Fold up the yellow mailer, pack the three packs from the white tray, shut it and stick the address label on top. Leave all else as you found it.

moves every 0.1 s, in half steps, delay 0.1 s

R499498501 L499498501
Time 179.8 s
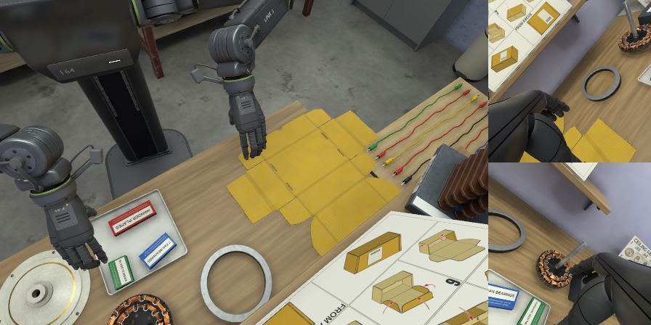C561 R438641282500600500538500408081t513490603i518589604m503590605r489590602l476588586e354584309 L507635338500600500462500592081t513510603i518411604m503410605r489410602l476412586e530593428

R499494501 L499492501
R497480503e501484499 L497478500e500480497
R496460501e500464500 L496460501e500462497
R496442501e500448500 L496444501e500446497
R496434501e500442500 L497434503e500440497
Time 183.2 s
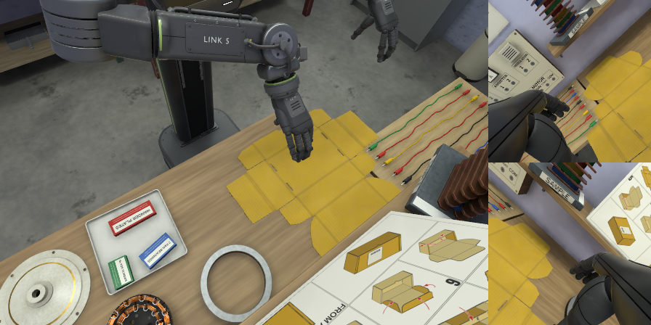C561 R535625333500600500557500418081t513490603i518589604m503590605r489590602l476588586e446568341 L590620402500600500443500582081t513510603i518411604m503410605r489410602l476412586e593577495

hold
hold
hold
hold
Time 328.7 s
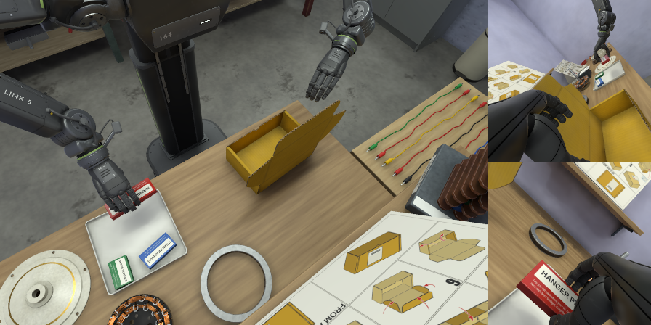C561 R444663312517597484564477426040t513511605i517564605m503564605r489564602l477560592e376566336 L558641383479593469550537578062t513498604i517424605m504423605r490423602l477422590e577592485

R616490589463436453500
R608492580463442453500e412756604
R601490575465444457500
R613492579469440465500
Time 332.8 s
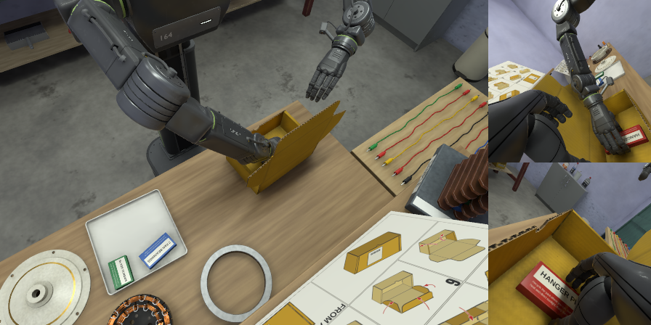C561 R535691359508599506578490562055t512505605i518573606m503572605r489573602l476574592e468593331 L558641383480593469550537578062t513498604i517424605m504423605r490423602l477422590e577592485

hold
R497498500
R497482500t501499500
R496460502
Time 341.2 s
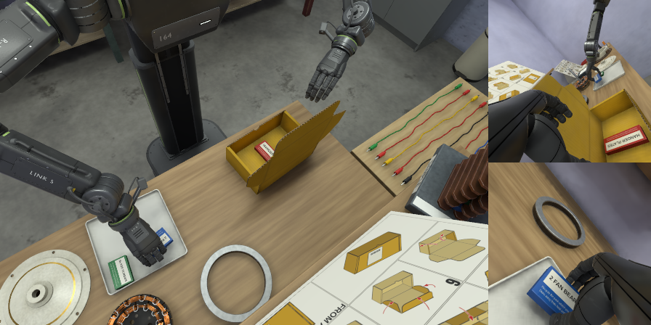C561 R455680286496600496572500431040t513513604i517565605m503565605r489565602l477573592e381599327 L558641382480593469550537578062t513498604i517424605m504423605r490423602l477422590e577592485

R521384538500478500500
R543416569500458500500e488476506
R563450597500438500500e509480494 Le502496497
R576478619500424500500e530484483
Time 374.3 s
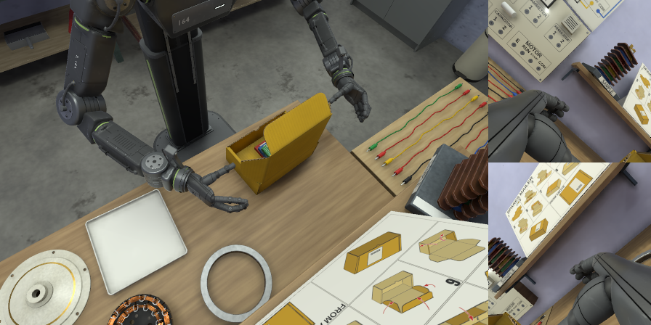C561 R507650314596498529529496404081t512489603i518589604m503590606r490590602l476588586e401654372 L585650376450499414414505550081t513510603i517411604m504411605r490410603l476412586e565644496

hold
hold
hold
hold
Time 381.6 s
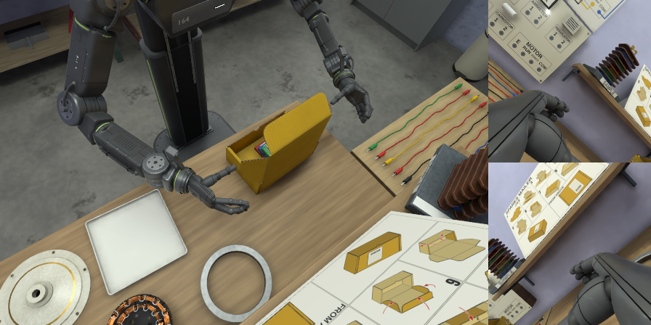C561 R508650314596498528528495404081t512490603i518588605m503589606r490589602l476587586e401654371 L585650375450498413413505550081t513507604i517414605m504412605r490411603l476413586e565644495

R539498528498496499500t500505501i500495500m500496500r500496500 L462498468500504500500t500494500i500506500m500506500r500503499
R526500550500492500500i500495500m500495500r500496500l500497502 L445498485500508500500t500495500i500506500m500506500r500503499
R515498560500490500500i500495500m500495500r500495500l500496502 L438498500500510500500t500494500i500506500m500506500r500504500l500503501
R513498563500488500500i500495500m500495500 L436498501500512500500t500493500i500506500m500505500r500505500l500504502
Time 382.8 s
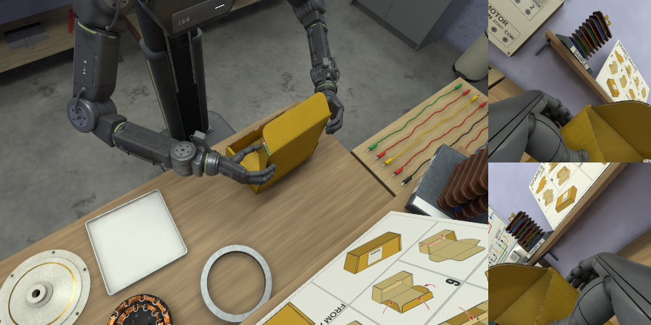C561 R524650333588499548548495412053t513504605i517569605m503570605r490572602l477570592e408655368 L562650363433499426426505567038t513485604i517436605m504432605r490429602l477430592e568646486

R538500514500488500500t500504500i500495500m500495500r500495500l500496500 L479500466501512498500t499498500i500504500m500505500r500505500l500506500
R532500509499490502500t499500500i500495500m500495500r500495500 L485500472501510498500t500503500i500504500m500505500r500505500l500506500
R525498505499492502500t500499500i500495500m500495500r500495500l500496500 L488500477501508498500i501500500m500505500r500505500l500506500
R517500504i500495500m500495500r500495500l500496500 L490498484m500505500r500505500l500506500
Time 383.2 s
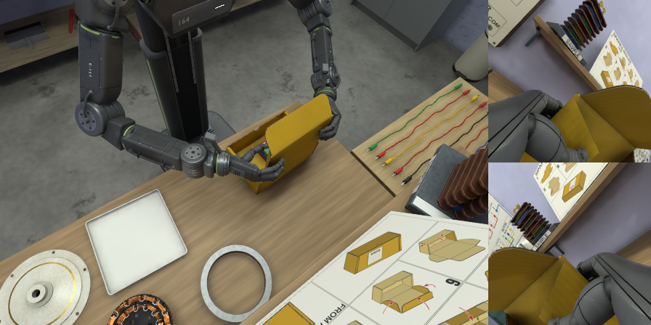C561 R530650335584499554554495416044t513507604i517563605m503564605r490566602l477566592e414656365 L559650358428499430431506572033t513485604i517441605m504438605r490435602l477437591e571644479

R510500506i500495500m500495500r500495500l500496500 L492498491500502500500i500498500m500505500r500505500l500506500
R502500507i500495500m500495500r500495500l500496500 L491500498m500505500r500505500l500505500
R497500510i500495500m500495500r500495500l500496500 L491500505m500505500r500505500l500505500
R491500514i500501500m500495500r500495500l500495500 L489500509t500494500i500502500m499500500r500505500l500501500
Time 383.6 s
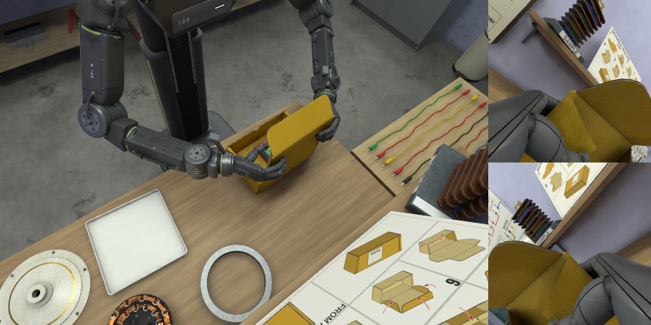C561 R532650336583499555555495417041t513505604i517558605m503558605r490560602l477561592e416656364 L558650357427499432432505573034t513488604i517439605m504443605r490441602l476443591e572643477

R490500515m500495500r500495500l500495500 L488500511t500490499i500505499
R490500515i500502500m500495500r500495500l500495500 L487502513t501489499m500499499
R491502514t500507500i500495499m500498499r500498500l500495500 L488502511t501488498i500506499m500503499l500501500
R492502509t501513500i500492499 L491502511t501489498i500506499m500504499
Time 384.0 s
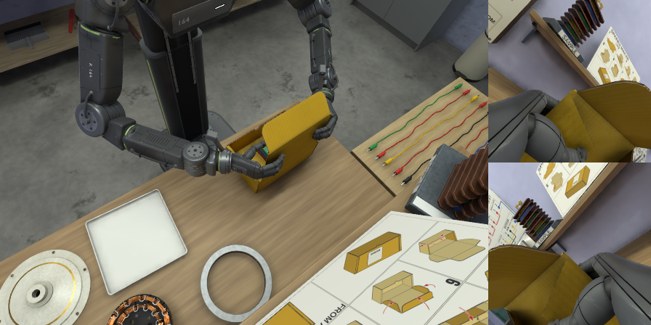C561 R531651338583500555555495417040t512504604i517559605m503555606r490555603l477555592e414656365 L556650358427499432432506573026t513481604i517443605m503443605r490444602l477443592e571644478

R495500506t501518499i500491498m500498498r500498499l500498500 L495500506i500506499m500505499r500503499
Rl500498499 Lt500492499i500506499m500505499r500503499l500502500
Rt501513498i500491498m500494499l500497499 Lr500503499l500503500
Ri500491498m500494499l500496499 Lt500494499m500504500
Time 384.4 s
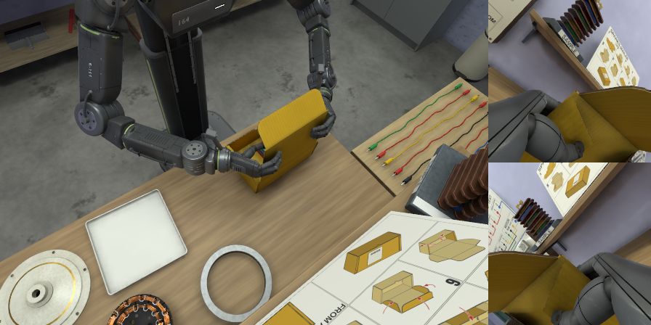C561 R530651339583499555555495417022t513517604i517551604m503553604r490553602l477553592e414656366 L555651359427499431432506573015t513475603i518447604m503447604r490446602l477445592e570644479

Rt500507499i500491499m500494500l500498500 Lt500494499i500505500m500504500l500503500
Rt500507499i499492499m500495500l500498500 Lt500494498i500505499m500504499r500500501l500503500
Rt500507499i499492499m500495500l500498500 Lt500493498m500504499
Rt500508498i499491497m500494498l499500500 Li500504499m500504499l500503499
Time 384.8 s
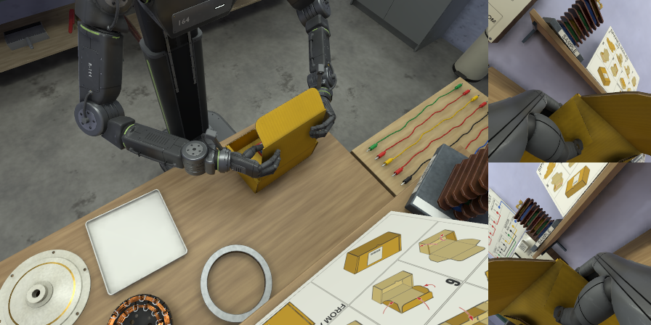C561 R530651339583499555555495417012t513522604i517545605m503547604r490553602l477550591e414656366 L555651359427499431432506573008t513472603i518451604m503450604r490447602l477448592e570644479

Rt500508498i500491497m500493498 Lr500501500l500503499
R499498504t500508498i500491497l499500500 L499498504r500502499
Rm501495499 Lt501493499l500502500
Rt500509498i499492498m501495499l501500500 Lm501503500
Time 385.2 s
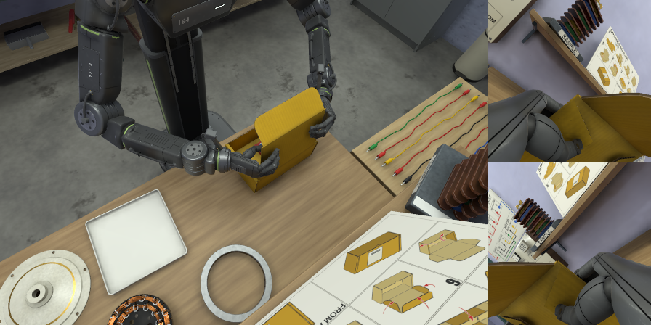C561 R530651339584499555555495417006t513524603i518542604m503543604r490553602l476550591e413656366 L555651359427499432432506573007t512472603i518453604m503452604r490448602l477449591e570644479

R497498503l501500500
Lt501492498i499503499m500504499l500503500
Li499504499
Lm500504498
Lt501491497l501504499
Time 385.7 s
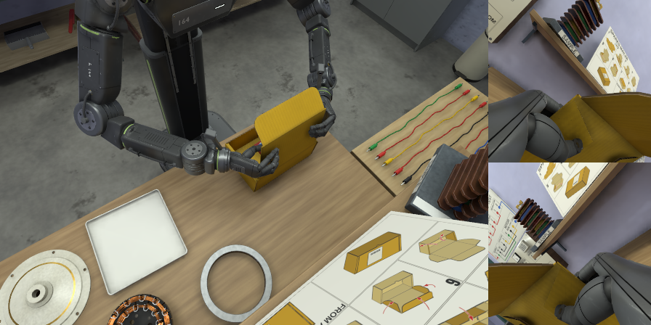C561 R530651339584499555555495417006t512524604i517541605m504543605r490553602l477550591e413656366 L555651359427499432432506573006t512472604i517453604m503452605r490448601l476450592e570644480

hold
hold
hold
hold
Rm500495498
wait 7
Rm501495497
hold
hold
hold
hold
hold
hold
Rt500509498m500494497
hold
hold
L499498502i500503500m500505499l501504499
hold
hold
Lm500504498
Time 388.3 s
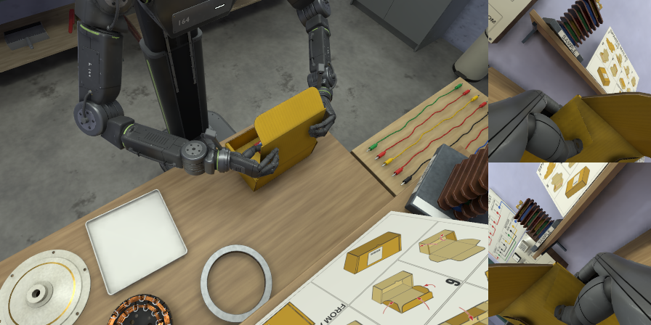C561 R530651339583499555555495417006t512523604i517541605m504542605r490553602l477550591e413656366 L555651359427499432432506573006t512472603i517454605m503453605r490448601l477451592e570644480

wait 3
L498498499t500495499i500501499m500502499l500502500
L500498497t501500500i500501500m500501500l501500500
L502498501500498500500t500501500i500499500m500499500r500499500l500499500
L503500505500496500500t500501500i500498500m500498500r500498500l500498500
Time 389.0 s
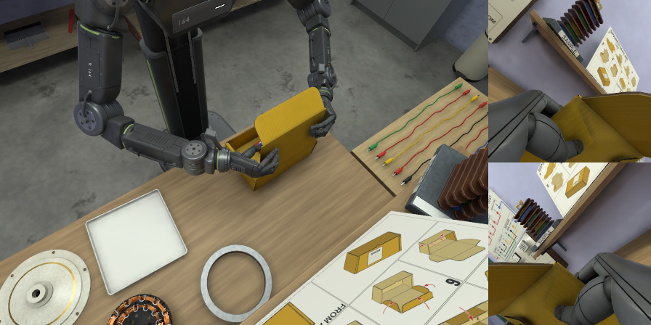C561 R530651339583499555555495417006t512523604i517541605m504542605r490553602l477550591e413656366 L556651359427499432432506573007t512473604i517454605m503453605r490448601l477451592e570644479

L503500513500494500500t500501500i500497500m500497500r500497500l500497500
L502502520500494500500t500502500i500496500m500496500r500496500l500496500
L502502525500492500500t500508500i500489501m500488500r500491501l500491500
L506504531500490500500t500516500i500484501m500485500r500489501l500488500
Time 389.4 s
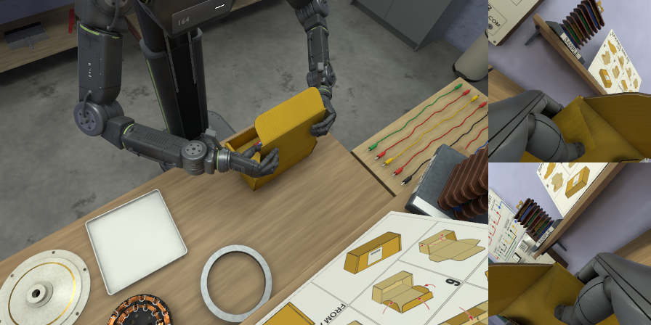C561 R530651339583499555555495417006t512523604i517541605m504542605r490553602l477550591e413656366 L556651361429499430430506571015t512477604i517450605m503449605r490445601l477447592e569645481

L509504536499488502500t500523499i500480500m500480500r500484501l500481500
L513504540499488502500t501527497i500480499m500483500r500485501l500481499
L518504544499486502500t501527496i500481500m500481500r500482500l500484497
L527504546499484502500t500514499i500487500r500485499l500489496
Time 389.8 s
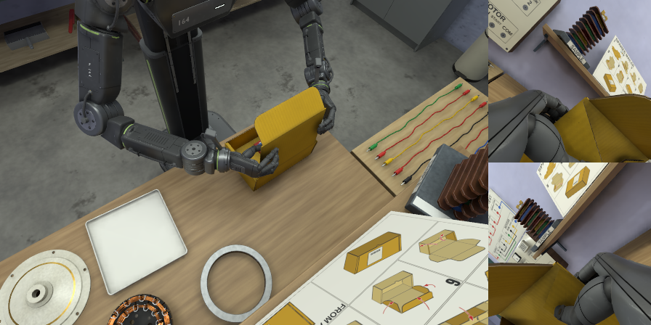C561 R530651339583499555555495417006t512523604i517540605m504542605r490553602l477550591e413656366 L558652366434499425425505566063t513503603i517427605m503428605r490427603l476425592e566647487

L534502547499484502500t501501502r500491499
L540500546500484500500t499493503r500497499
L547500550499482502500t500492502
L552502557499480502500
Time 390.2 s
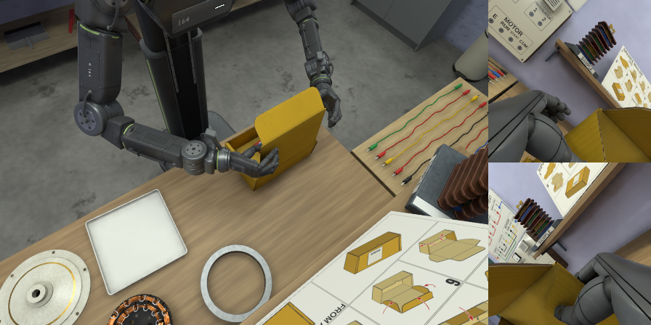C561 R530651339583499555555495417006t512523604i517540605m504541605r490553602l477550591e413656366 L564652373441499420420505559078t513508604i517417605m503417605r490416602l476417588e562648494

L553504565
L550502568e487482549
L536502551e496484536
L518500531e497492519
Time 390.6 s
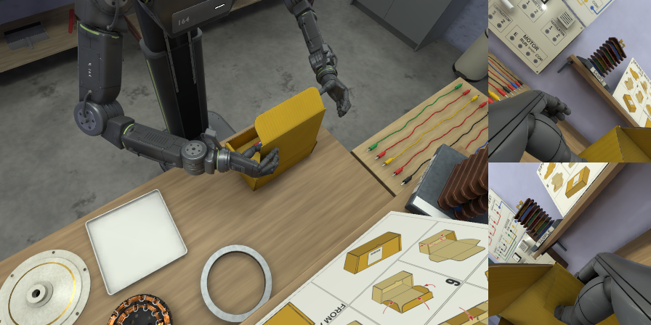C561 R530651339583499555555495417006t512523604i517540605m504541605r490553602l477550591e413656366 L573653383447498415415505553074t513504605i517417605m503417605r490416602l476417588e559647502

L505500512e499496507
hold
hold
hold
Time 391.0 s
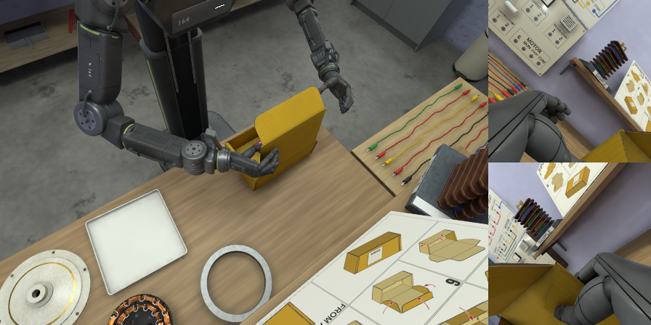C561 R530651339583499555555495417006t512523604i517540605m504541605r490553602l477550591e413656366 L575653385447498415415505553075t513505604i517417605m503417605r490416602l476417588e558646505

L484466494517514483500
L471436488533526467500
L471430488535528464500
L478446495530522470500
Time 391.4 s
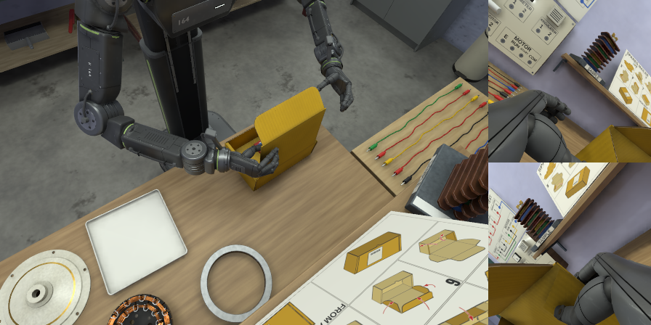C561 R530651339583499555555495417006t512523604i517540605m504541605r490553602l477550591e413656366 L572647384440511420421508560075t513505604i517417605m503417605r490416602l476417588e565639505

L484460500524516478500
L484466500521516481500
L486468498520514483500
L486468498518514484500
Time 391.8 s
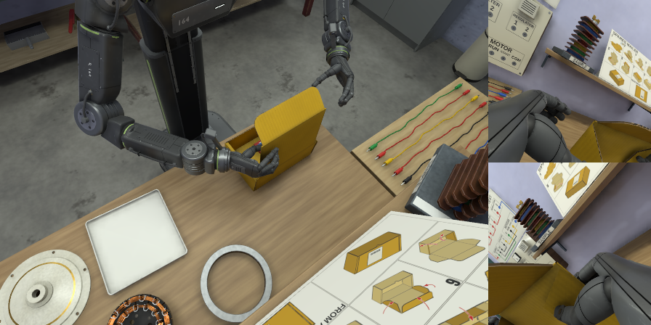C561 R530651339583499555555495417006t512523604i517540605m504541605r490553602l477550591e413656366 L568641383435529430428509569075t513505604i517417605m503417605r490416602l476417588e579619503

L487470500517512486500
L487470500516512484500
L487470500516512484500
L488470498516512484500
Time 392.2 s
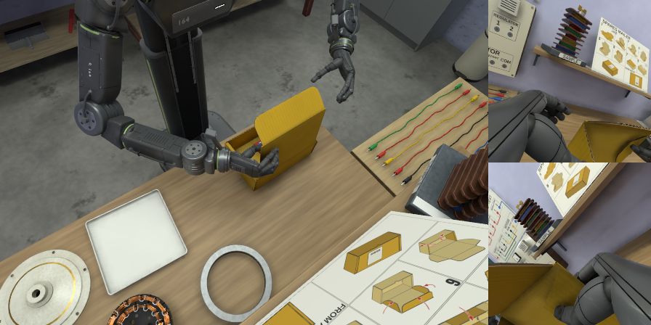C561 R530651339583499555555495417006t512523604i517540605m504541605r490553602l477550591e413656366 L566637382433541437434508575075t513505604i517417605m503417605r490416602l476417588e585604499

L487472497517512483500
L487472497517512483500
L487472497517512483500
L488470495517512483500
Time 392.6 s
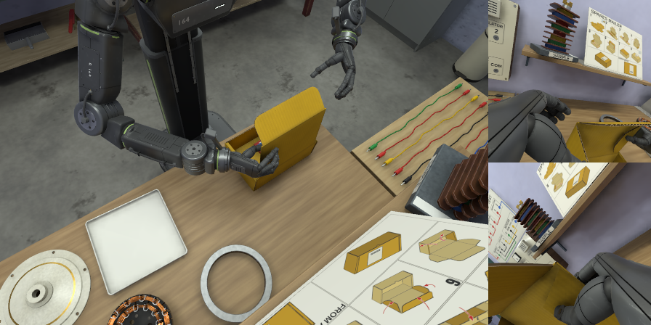C561 R530651339583499555555495417006t512523604i517540605m504541605r490553602l477550591e413656366 L564633382433551446440506580075t513505604i517417605m503417605r490416602l476417588e587589494

L490472494515512482500e494414461
L488474490514512480500e496434465
L485476487514512480500e496448468
L480476486514514480500e496454468
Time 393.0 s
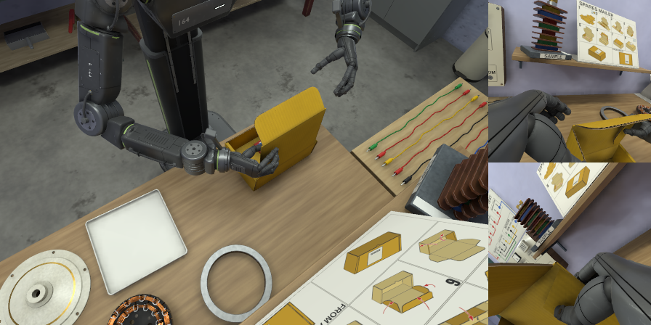C561 R530651339583499555555495417006t512523604i517540605m504541605r490553602l477550591e413656366 L563629381436562454445506583075t513505604i517417605m503417605r490416602l476417588e587576489

L478476486514514480500e494458466
L478478486514514480500e496468471
L474476481513516475500e497470461
L461474457515522460500e497466432
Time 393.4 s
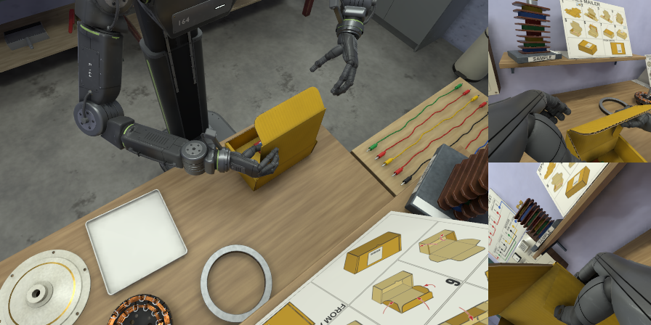C561 R530651339583499555555495417006t512523604i517540605m504541605r490553602l477550591e413656366 L560626378440572464452504588075t513505604i517417605m503417605r490416602l476417588e586569484

L447472432515530442500e494462398
L436472412515534429500e489464370
L430472402512538424500e473458355
L429474398510538422500
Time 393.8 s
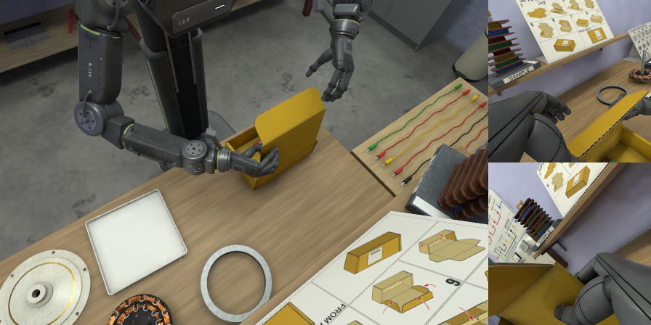C561 R530651339583499555555495417006t512523604i517540605m504541605r490553602l477550591e413656366 L553623368462590480470509595075t513505604i517417605m503417605r490416602l476417588e585563470

L433484402509536427500
L453512419506528443500
L475536440504518461500
L488548471501510480500
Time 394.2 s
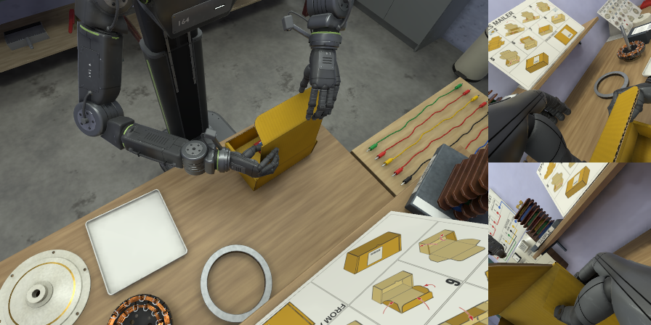C561 R530651339583499555555495417006t512523604i517540605m504541605r490553602l477550591e413656366 L544622354495599489492510599075t513505604i517417605m503417605r490416602l476417588e577555447

L491548495
L488544511e503518484
L485542518
L486544520
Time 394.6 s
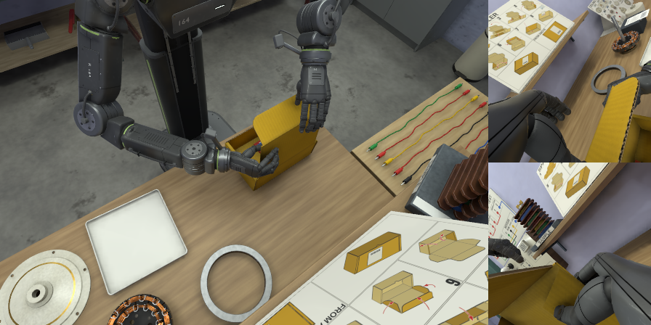C561 R530651339583499555555495417006t512523604i517540605m504541605r490553602l477550591e413656366 L543630352500599490496511599075t513505604i517417605m503417605r490416602l476417588e575558440

Rt501511497i500495497m500496497 L490546515t500499500
L495546509
L499542504
Ri500496499 L500538500
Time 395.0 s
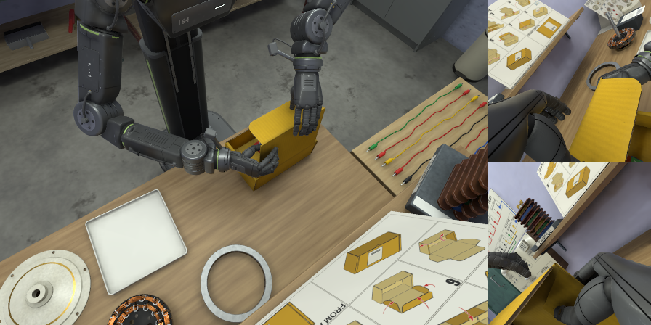C561 R530651339583499555555495417006t512522604i517540604m504541604r490553602l477550591e413656366 L541637354500599490496510599074t512504604i517417605m503417605r490416602l476417588e577562439

L501530498
L503520500
L502512501t502501501
hold
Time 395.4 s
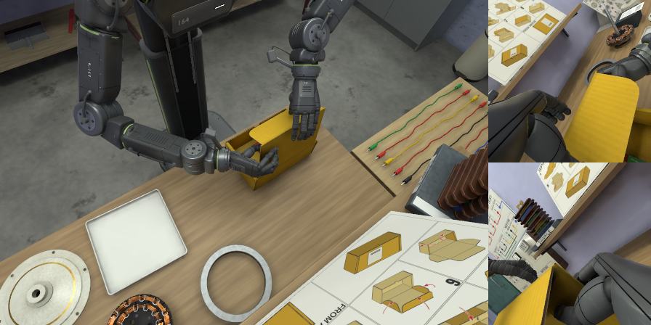C561 R530651339583499555555495417006t512522604i517540605m504541604r490553602l477550591e413656366 L541641353500599490496510599074t511504604i517417605m503417605r490416602l476417588e578566437

Lt502500500
Lt502500500
Rt501510497i500497498m500497498
R500500503t500505499i500498499m500498499 L497504503t502500500
R498502506t500499500i500501500m500501500 L491508505500502500500
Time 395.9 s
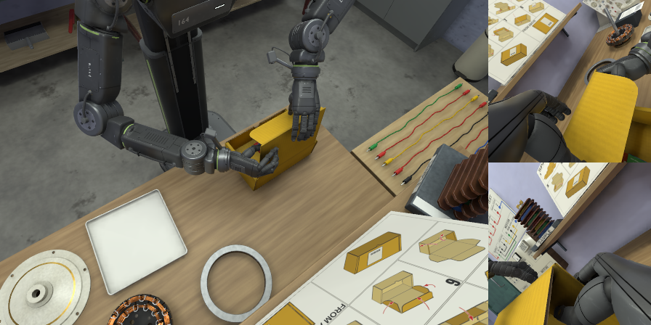C561 R530651339583499555555495417006t512522604i517540605m504541604r490553602l477550591e413656366 L541641354500599490496510599075t512505605i517417605m503417605r490416602l476417588e578566437

R496502505500502500500r500501500l500501500 L486510507
R490502502500504500500t500499500i500502501m500502500r500502500l500502500 L484512507501504498500t502499500
R486504501500506500500t500498500i500503501m500503500r500504500l500503500 L482512509
R482504503t500497499i500504500m500505500r500505500l500505500 L481514507500504500500
